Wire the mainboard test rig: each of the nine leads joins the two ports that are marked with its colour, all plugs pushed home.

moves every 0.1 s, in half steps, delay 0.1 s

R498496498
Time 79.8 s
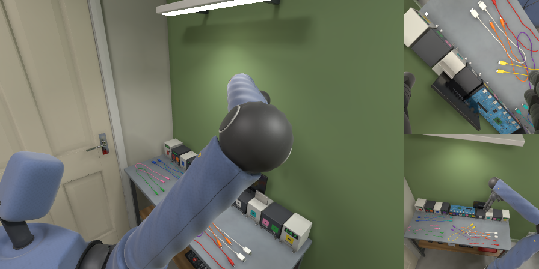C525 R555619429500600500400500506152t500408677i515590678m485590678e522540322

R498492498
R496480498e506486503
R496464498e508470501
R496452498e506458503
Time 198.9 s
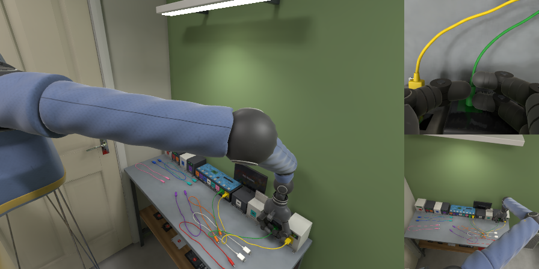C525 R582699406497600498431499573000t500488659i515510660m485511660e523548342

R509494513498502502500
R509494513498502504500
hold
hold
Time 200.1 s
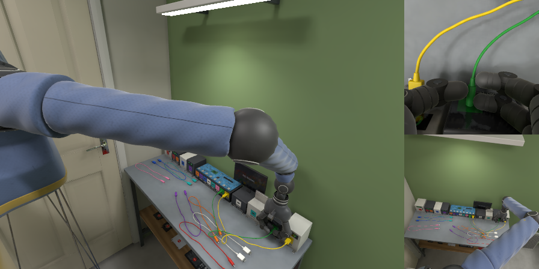C525 R582699406496600497431499572009t500483658i515515660m485514659e524548343

Ri500501500m500506501
R498490504500500500500i500499500
R492474497
R481458490e500478484
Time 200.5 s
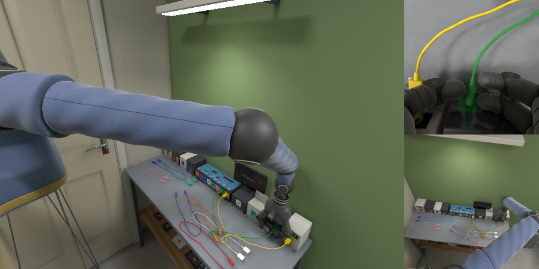C525 R582698406496600498431499572015t500481659i515517660m485519660e524548342

R453454485500506498500m500499500
R427460490502510496500t500498500i500503500m500500499
R410474519504518498500
R404488554504526502500
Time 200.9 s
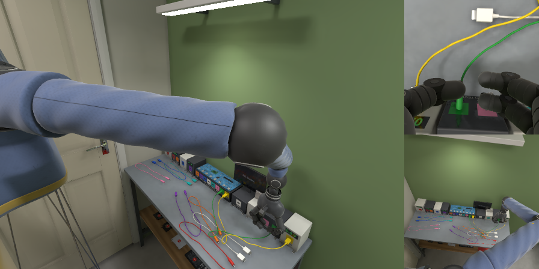C525 R571690405498600499435500576016t500480659i515518660m485520660e522542331

R402498576504530504500i500501500e502512518
R401500580504530504500e503510524
R402498576504530504500m500500501e503514524
R400496574506530503500e503518524
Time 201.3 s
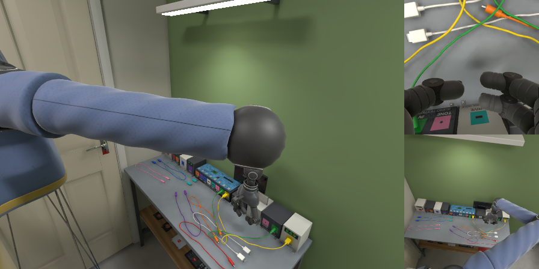C525 R550689421497600502453496588018t500479659i515520660m485520660e522543331

R402494574506530503500e505514533
R402496574506530503500e504518537
R402498576506530503500e504520539
R401498578506530501500e505518549
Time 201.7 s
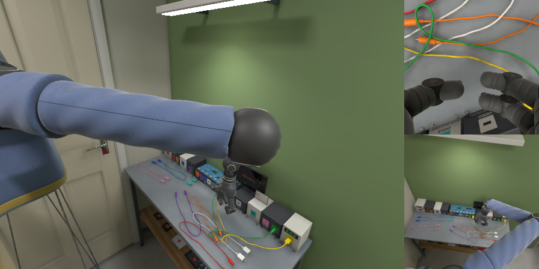C525 R529689437497600507475493597019t500479659i515520660m485520660e523546338

R402496576504530500500
R400496574504530500500
R400496574506530501500
R402498574506528501500e499524566
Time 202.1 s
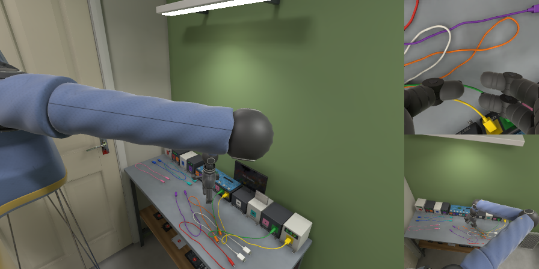C525 R508689454499599510498490599019t500479659i515520660m485520660e524551349

R402496576506528501500e496524578
R401496578504530500500e493528584
R402498576504530498500e491528588
R402498574504530498500e486528593
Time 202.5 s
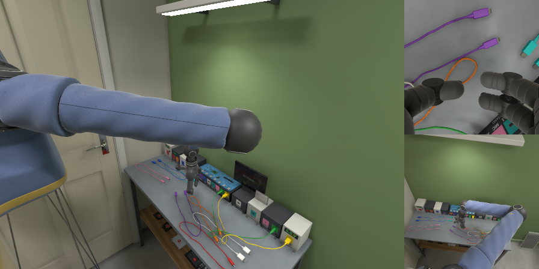C525 R487689471502599514520486597019t500479659i515520660m485520660e523556367

R402498574504530498500e482528597
R402496576504530498500e475530602
R402496576504530498500e469530607
R402498574504530496500e462530611
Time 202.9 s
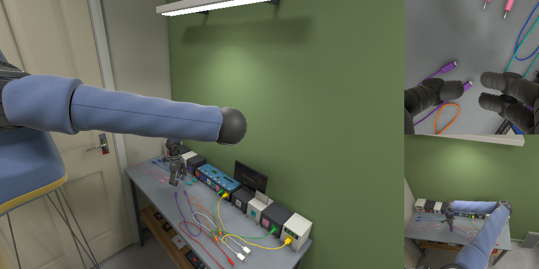C525 R466689488507599516541483590019t500479659i515520660m485520660e519562389

R406498571504528496500e456526610
R417496566504524496500e455522600
R434496552502520498500e462518576
R454498533502514498500e473512551
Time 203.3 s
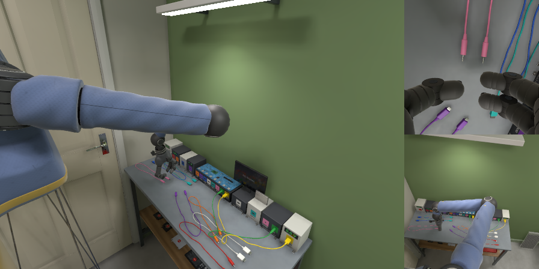C525 R446689504512598516559480578019t500479659i515520660m485520660e508568417

R476498516e485508525
R490498503500502500500
hold
hold
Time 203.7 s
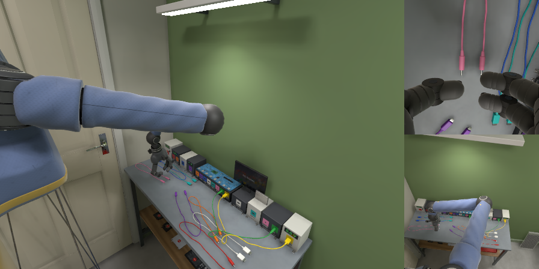C525 R444689506513598516561479576019t500479659i515520660m485520660e506569421

R498498500
hold
R498498500
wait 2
R492514503
R483532508
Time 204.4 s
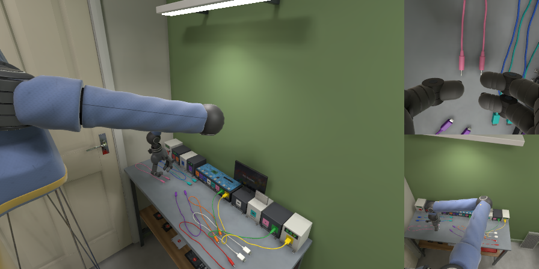C525 R444689506513598516561479576019t500479659i515520660m485520660e506569421

R476548514
R474554515
R479552510e481534512
R487542505e487524505
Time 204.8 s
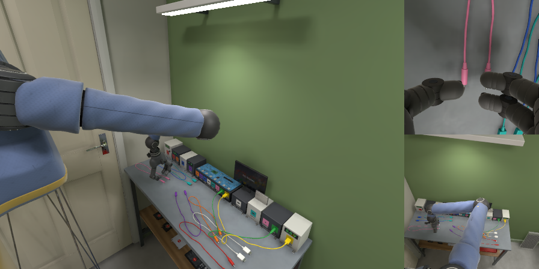C525 R440699509513598516561480577019t500479659i515520660m485520660e501576425

R494530501
R496524500500498500500
R498516500
R498512500
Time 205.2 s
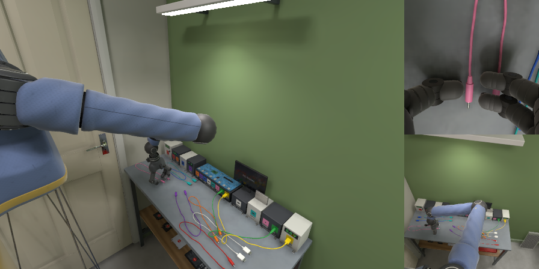C525 R438707509513598516561479577019t500479659i515520660m485520660e499581426

hold
R498506500t500503501i500495500m500495500
Rt500504501
Rt500504501i500495500m500494500
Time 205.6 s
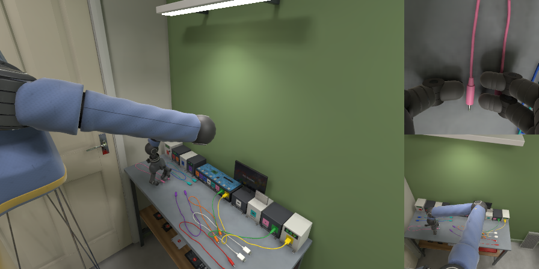C525 R438708509512598515560480577017t500480658i515519660m485519661e499581425

Rt500504501i500495500m500494500
Ri500495500m500494500
Rt500503501i500495500m500494500
Rt500504501i500495500m500500499
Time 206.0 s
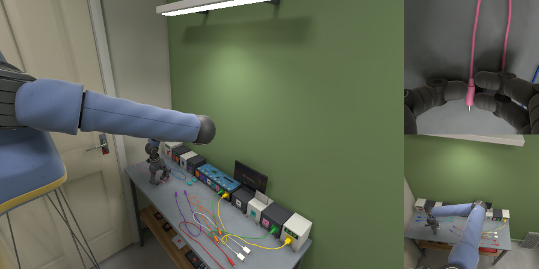C525 R438708509512598515561481577005t500484658i515512660m485512661e499581425

Rt500502499i500498498m500497498
hold
Rt500503498i500497498m500494498
hold
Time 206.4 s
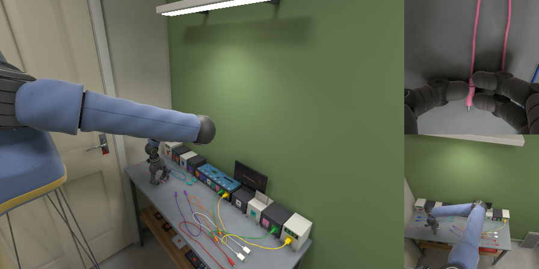C525 R438709509512598516560480577003t500485658i515510659m485511660e499582425

hold
Rt500505498m500495498
R498504500
Rt500506497i500496498m500494497
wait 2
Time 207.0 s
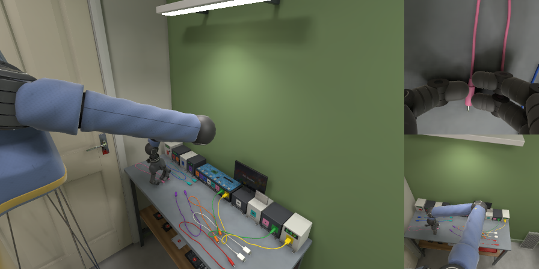C525 R438709509513598516560480577002t500485658i515509660m485510660e499582425

R498494500t500507497i500495498m500493497
R498482500
R498470500500498500500t500509495i500494497m500492496
R498458500500494500500e510472501
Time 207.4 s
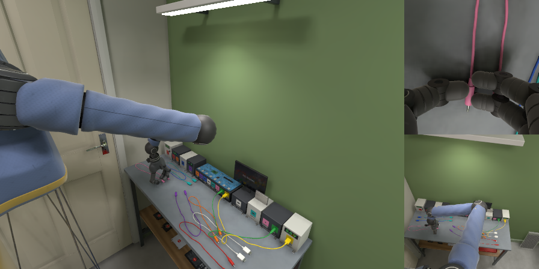C525 R438706509513598516560480577002t500485658i515509660m485510660e499581425

R498440500496486502500e516456502
R498426498494476503500t500510494i500493496m500490495e518448498
R504418496489470505500e523442492
R515418490487466507500t500511494i500492496e526440485
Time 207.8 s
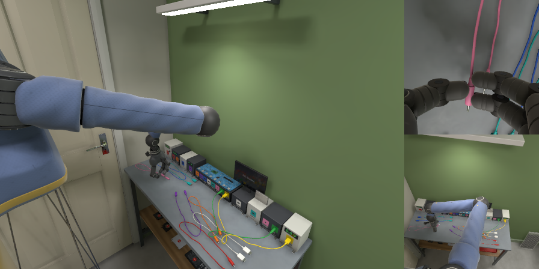C525 R439693509509599514550483585002t500485658i515509660m485510660e502572425

R540432478487460505500e531442469
R562454462485454505500t500512492i500491495m500489494e535448455
R582478450485454505500e536460441
R588494445486454503500
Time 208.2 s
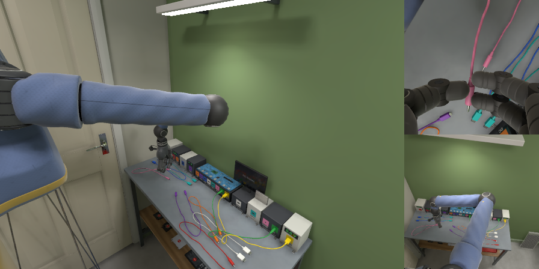C525 R449681503502600507521493597002t500486659i515509660m485510661e509560419

R590500443488456501500t500513491i500490494m500488493
R588502443488456499500
R590502445488456499500t500514491m500487493e518474460
R590502445488456497500e516470465
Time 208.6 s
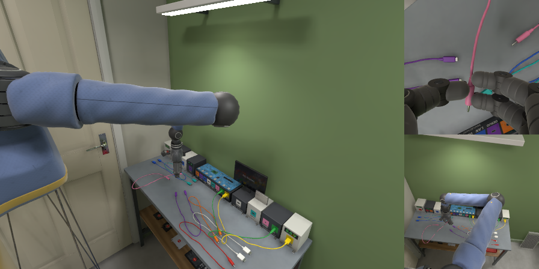C525 R469682490500600498488502599002t500486659i515509660m485510661e515554406

R588502443488456495500t500515490i500489493m500486492e513476467
R588502443488456495500e514476465
R590502443488456495500e511478469
R586504447489456493500t500516489i500488493m500485492e509482473
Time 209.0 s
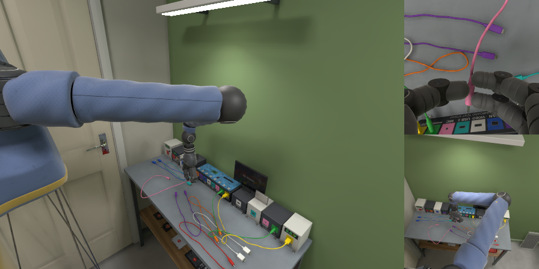C525 R489683477504599490456510589001t500486659i515509660m485510661e519547398

R581512454491462493500e506490479
R570522465493468493500t500517488i500487492m500484491e503500486
R554532483495478493500
R538540500498488496500t500518487m500484490
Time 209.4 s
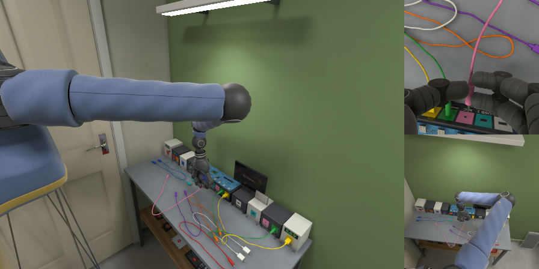C525 R507687468511598486434518573001t500486659i515509660m485510661e521544392

R527546513
R518544516
R514528518500500498500t500519486i500486491m500483489
R514512516
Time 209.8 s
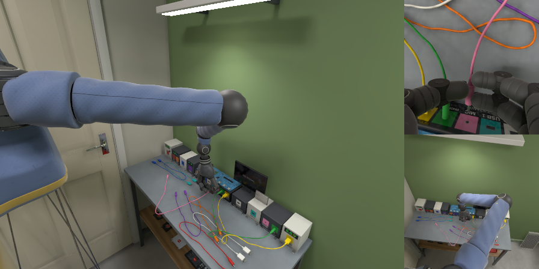C525 R513697471513598486432519571001t500486659i515509660m485510661e519550395

R509502509t500520485i500485491m500482489
hold
hold
hold
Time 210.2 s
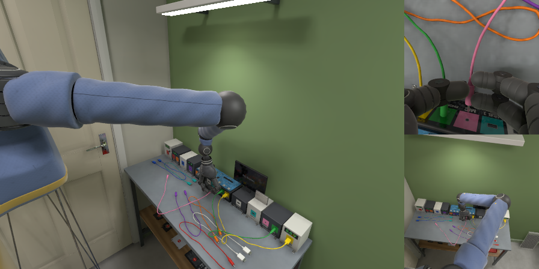C525 R515698472513598486432519571001t500486659i515509660m485510661e519551397

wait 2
R496496502
hold
R496496500
hold
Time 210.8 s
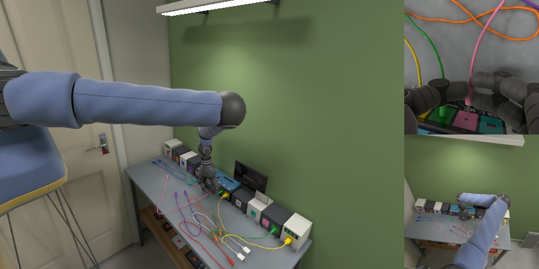C525 R515698473513598486432519571001t500486659i515508660m485510661e519551397

hold
R500496502498500498500
R504498504494500495500
R506500505490500495500
R506500505490500495500
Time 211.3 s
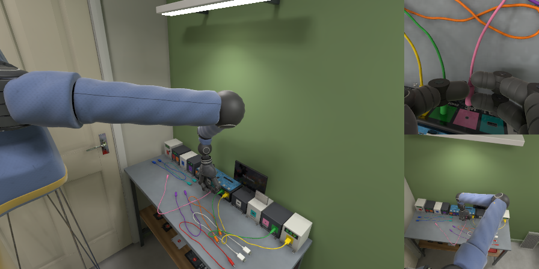C525 R516698473515597484433522570001t500486659i515508660m485510661e518552399

R505498507492500495500e489498533
R505498507496500496500
R505496507
R506498505
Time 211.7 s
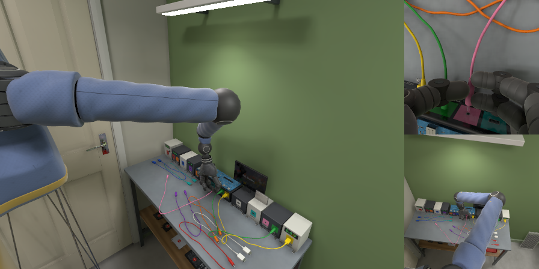C525 R518699474518596479433527570001t500486659i515508660m485510661e516551406

R505496507
R503496506
hold
R500498502
